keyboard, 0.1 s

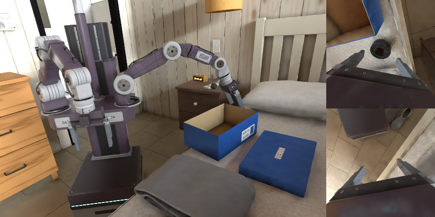R -296 386 659, 0 100 0, 100 0 9, 110. L 377 421 1045, 41 91 1, -17 7 98, 110. Camera 1025, -3 37 93, 100 8 0

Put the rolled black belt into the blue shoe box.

L> d4 f11
